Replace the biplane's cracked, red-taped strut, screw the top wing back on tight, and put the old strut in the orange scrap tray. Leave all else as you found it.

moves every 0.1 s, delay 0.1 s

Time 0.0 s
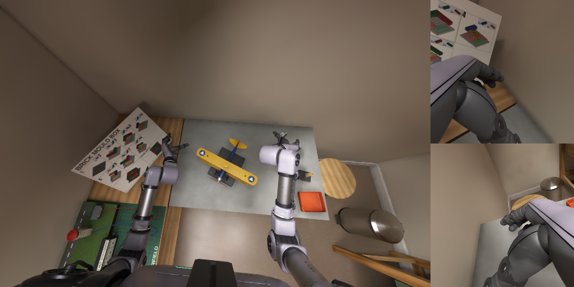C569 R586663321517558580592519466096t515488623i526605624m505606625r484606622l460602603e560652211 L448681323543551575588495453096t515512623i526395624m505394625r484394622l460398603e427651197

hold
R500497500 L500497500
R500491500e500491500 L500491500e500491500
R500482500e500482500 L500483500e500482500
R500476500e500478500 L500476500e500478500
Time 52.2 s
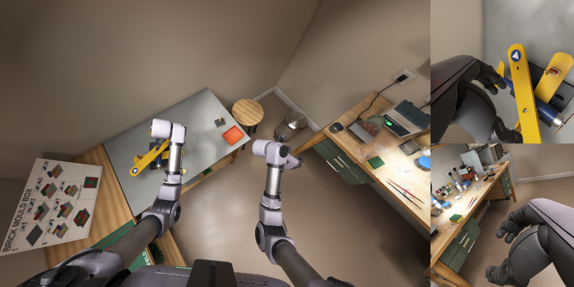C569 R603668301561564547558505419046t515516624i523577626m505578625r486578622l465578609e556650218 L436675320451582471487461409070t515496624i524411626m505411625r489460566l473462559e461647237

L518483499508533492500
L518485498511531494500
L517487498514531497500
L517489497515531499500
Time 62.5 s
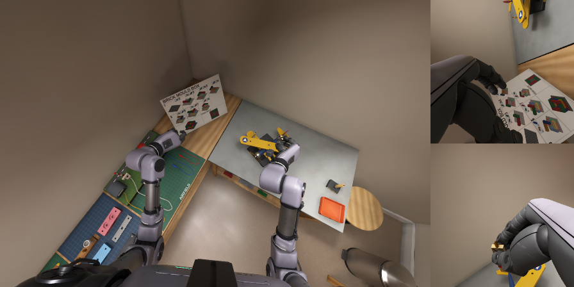C569 R573640310500556583597480513000t515538624i521553626m505554625r489545620l472549610e557649189 L450658322480567572404500473070t515496624i524411626m505411625r489460566l473462559e441649208

hold
hold
B501496495
B502489487
B504480478
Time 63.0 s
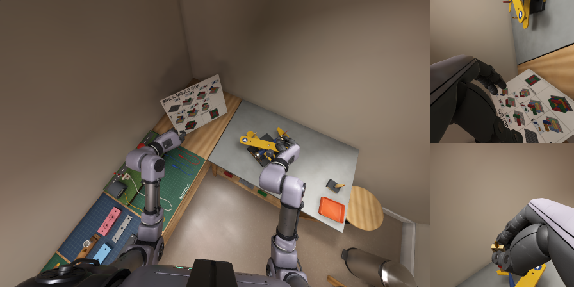C569 R575640309501555583597480512000t515538624i521553626m505553625r489545620l472549610e559649188 L452658322481567572403500474070t515496624i524411626m505411625r489460566l473462559e443649209

B505471469
B507464460
B507458453
B508451445
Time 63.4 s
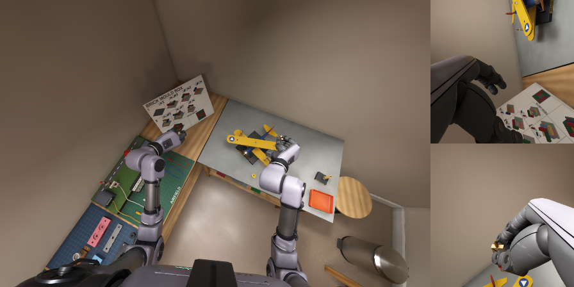C569 R582643314502555583597480511000t515538624i521553626m505553625r489545620l472549610e565652193 L459661330482567572403500476070t515496624i524411626m505411625r489460566l473462559e450653217

B508445439
B509441434
B509437430
Rt503521491i499484492 B510433426
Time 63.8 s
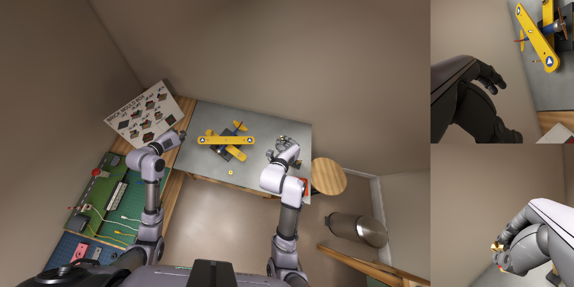C569 R585641305503555583598480510000t515538624i521553626m505554625r489545620l472549610e568649183 L463658321483567572403500477070t515496624i524411626m505411625r489460566l473462559e453650210

B510430423
B510431423
B509430422
B509431423
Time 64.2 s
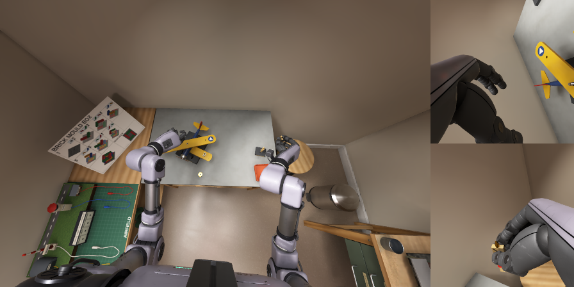C568 R588643308504555583598480509000t515538624i521553625m505554625r489545620l472549610e570651186 L465660326483567572403500478070t515496624i524411626m505411625r489460566l473462559e455652214

B509432425
B509436428
B509441434
B509445438
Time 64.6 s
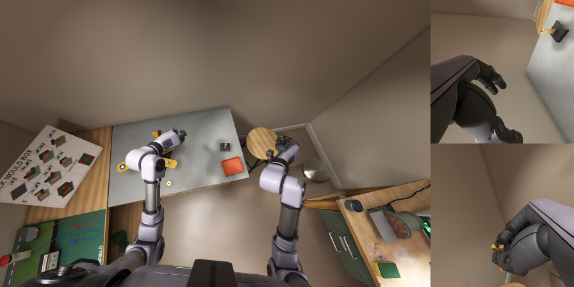C569 R583644310503555583598480509000t515538624i521553625m505554625r489545620l472549610e565653189 L460662328483567572403500477070t515496624i524411626m505411625r489460566l473462559e450654216

B508449443
B507456451
B506464460
B505471467
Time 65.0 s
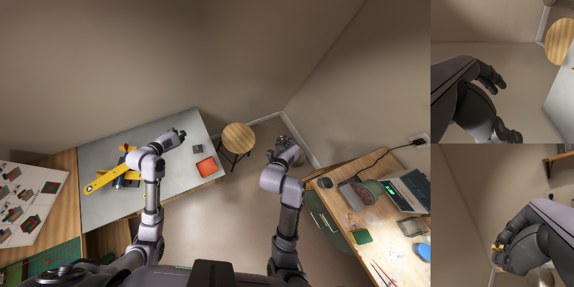C568 R579642310501555583597480512000t515538624i521553625m505554625r489545620l472549610e562651189 L456660325481567572403500475070t515496624i524411626m505411625r489460566l473462559e447652212

B504479476
B503487485
hold
hold
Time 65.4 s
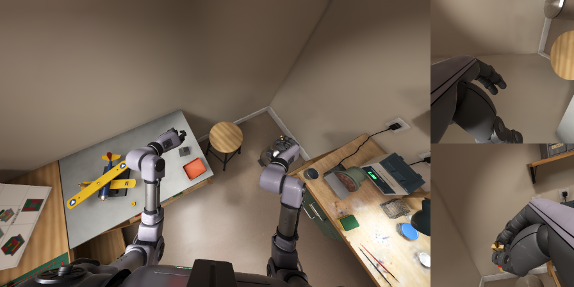C569 R570647311499555583597480514000t515538624i521553625m505554625r489545620l472549610e555656190 L447665322479567571404500472070t515496624i524411626m505411625r489460566l473462559e439656208

hold
hold
hold
L499511500t500496500i500502500m500504500
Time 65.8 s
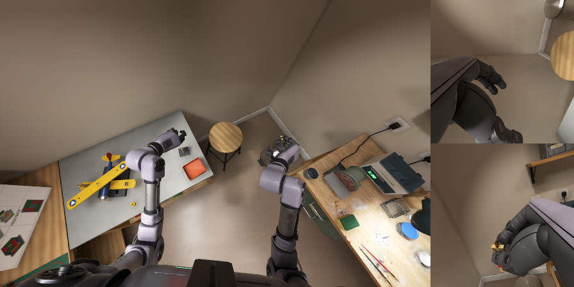C569 R569647311499555583597480515000t515538624i521553625m505554625r489545620l472549610e554656190 L445665321479567571404500472070t515496624i524411626m505411625r489460566l473462559e438656207

L499523500t500493500i499506500m500507500
L499536499t500490500i499509500m500510500
L499544499t500495500i499509500m500505500
L498552499t500496500i500504500m500505500
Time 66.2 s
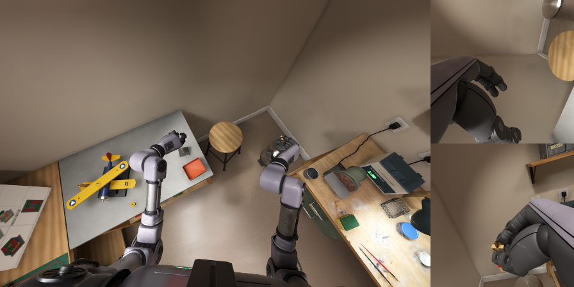C569 R569647311499555583597480514000t515538624i521553625m505554625r489545620l472549610e554656190 L445676321479567571404500472054t515488624i524418626m505419625r489460566l473462559e436656203

L498554499t500497500i500503500
L498558499t500499500m500501500
L498556499t500494499i500505499m500503499r500500499l500500499
L498552499t500498500i500501500m500501500r500500501l500501500
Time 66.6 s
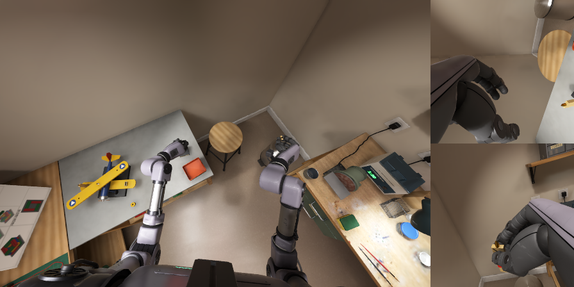C569 R569647311499555583597480514000t515538624i521553625m505554625r489545620l472549610e554656190 L444701321479567571404500472048t515485624i523422626m505422625r489460566l473462559e435656203

L498545499t500495500i500502500m500503500r500499500
L498535499t500501500i500498500m500499501r500500501l500500501
L499524500
L500512500
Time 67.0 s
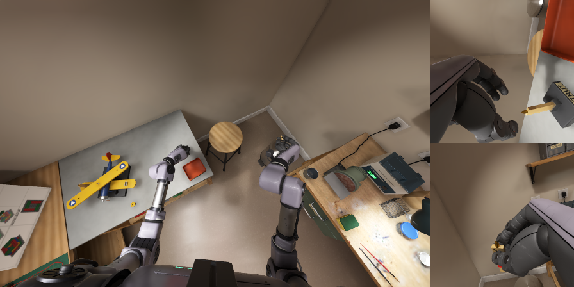C569 R569647311499555583597480514000t515538624i521553625m505554625r489545620l472549610e554656190 L443718321479567571404500472043t515482624i523424625m505424625r489460566l473463560e434656206

L500504500
L500500500
hold
hold
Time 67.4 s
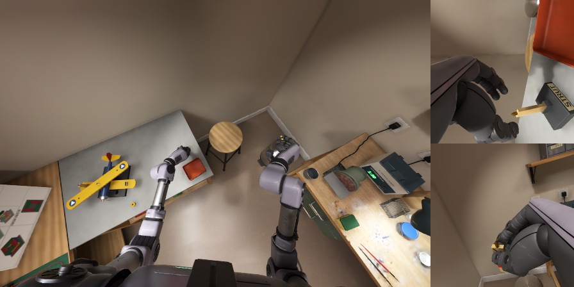C569 R569647311499555583597480515000t515538624i521553625m505554625r489545620l472549610e554656190 L443720321479567571404500472046t515484624i523423625m505423625r489460566l473462560e434656207

hold
Rt503520492m500491495
L501499500
hold
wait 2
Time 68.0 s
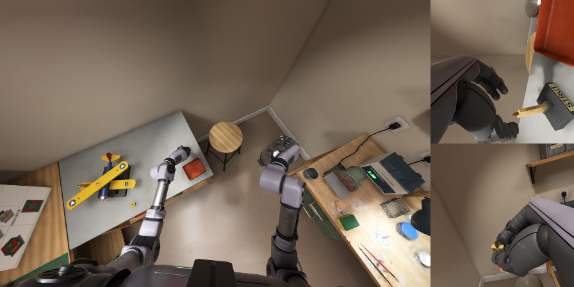C569 R569647311499555583597480515000t515538624i521553625m505553625r489545620l472549610e554656190 L443720321479567571404500472046t515484624i523423625m505423625r489460566l473462560e434656206

L499506502t500497500i500503500m500504500
L498512505t500495500i500505500m500505500
L497515508m500505500
L497517509t500496500i500505500m500505500
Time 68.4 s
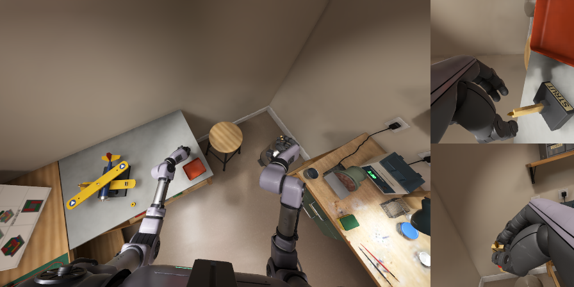C569 R569647311499555583597480514000t515538624i521553625m505553625r489545620l472549610e554656190 L443724323479567571404500472037t515480624i523427625m505427625r489460566l473462560e434656210

L497516509t500497500i500505500m500505500
L497515507t500497500i500505500m500505500
L498511505t500497500i500505500m500505500
L498507504t500497500i500505500m500505500
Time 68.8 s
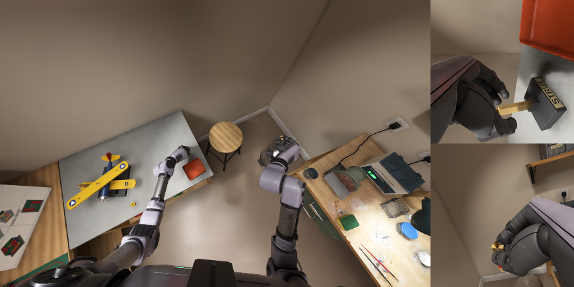C569 R569647311499555583597480514000t515538624i521553625m505553625r489545620l472549610e554656190 L442731326479567571404500472028t515476624i522433625m505434626r489460566l473462560e433656216

L499503502t500497500i500505500m500505500
Lt500496500i500505500m500506500
Li500505500m500506500
Lt500496500i500505500m500506500
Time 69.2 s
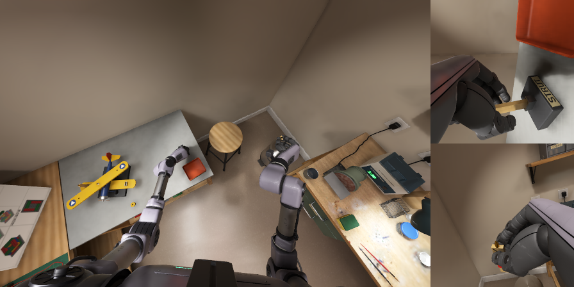C569 R569647311499555583597480514000t515538624i521553625m505553625r489545620l472549610e554656190 L441731326479567571404500472017t515472624i522439625m505441626r489460566l473462560e432656217

Lt500496500i500505500m500506500
Lt500496500i500505500m500506500
Lt500496500i500505500m500505499
Lt499496500i499505500m500501499
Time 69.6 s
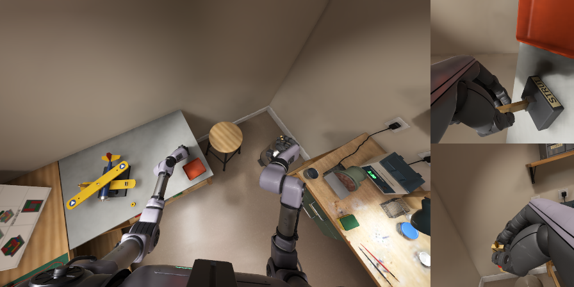C569 R569647311499555583597480515000t515538624i521553625m505553625r489545620l472549610e554656190 L441731326479567571404500472006t516468624i521445626m505447626r489460566l473462560e432656217

Lt499496500i500504500
Lt500496500i500501499
L500496500t501495499i500504499m500504499r500500499l500500499
L500491500t502486495i499509496m500508496r500500497l500500498
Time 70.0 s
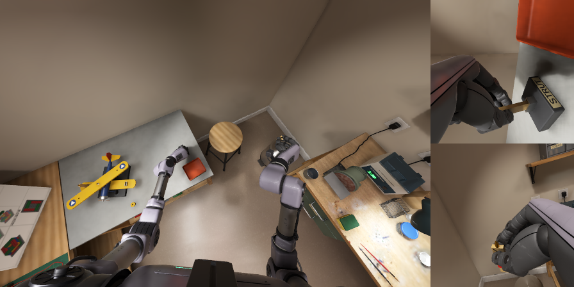C569 R569647311499555583597480515000t515538624i521553625m505553625r489545620l472549610e554656190 L441731326479567571404500472003t515465625i521446626m505447625r489460566l473462560e432656217

L500488500t503478491i499514494m500512494l500500497
L500485500t503476490i499514494m500511494r500500497
L500476499t503476490i499514494m500511494r500500497l500500498
L500465500r500500497l500500498
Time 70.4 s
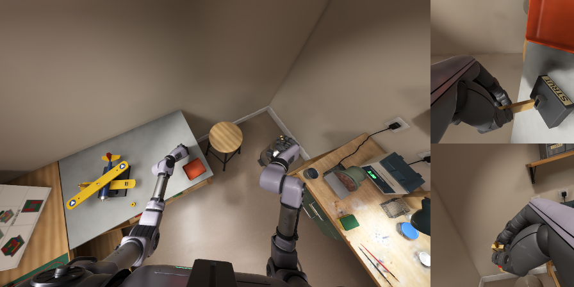C569 R569647311499555583597480515000t515538624i521553625m505553625r489545620l472549610e554656190 L441723326479567571404500472000t515464624i521448625m505449625r489460562l473462557e433656213

L500453500r500500497l500500498
L500445500r500499497l500500498
L499442499500501500500
L495445495500504500500i499515494r500499498l500499498
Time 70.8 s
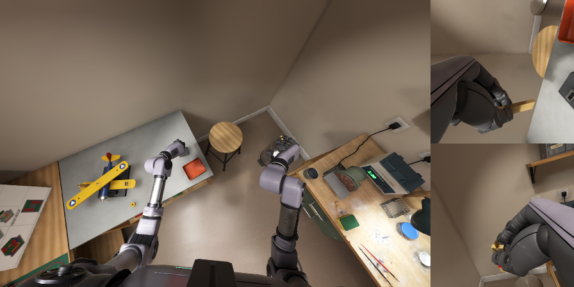C569 R569647311499555583597480515000t515538624i521553625m505553625r489545620l472549610e554656190 L441701326480567571404500473000t515464624i521448625m505449625r488459558l473462554e432656207

L484460482501513501500
L474477469501523502500r500499498l500499498
L468490462500529501500
L469497464499528499500
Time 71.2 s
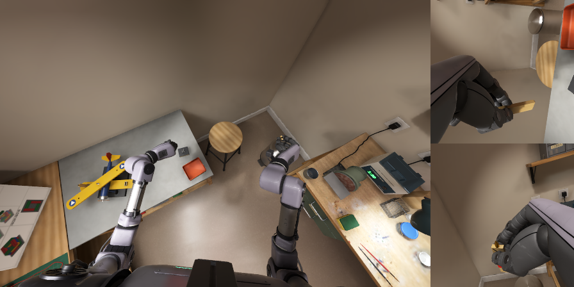C569 R569647311499555583597480515000t515538624i521553625m505553625r489545620l472549610e554656190 L433688314499567575400498501000t515464624i521448626m505449625r488458556l473461552e403648201

L475500471499522498500r500499499l500499499
L482501479499515498500
L490501489500508498500
L496501498500503499500
